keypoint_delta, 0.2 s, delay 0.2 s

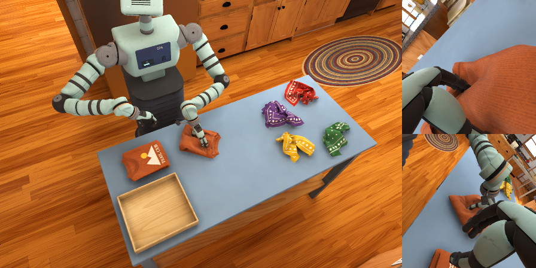R -239 1096 810, 0 100 1, 97 0 23, 33, tips 12 16 104, 18 62 105, 3 63 105. L 23 1239 803, 1 100 0, -66 1 75, 77, tips 15 6 103, 17 -79 106, 3 -89 105. Base. Camera 2098, 2 82 57, 100 -3 0

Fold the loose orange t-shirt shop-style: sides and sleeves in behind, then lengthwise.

R501500500495500498504500501t500500500i500500500m500500500 L499505500486498482512500525t501500500i500501500m499502501
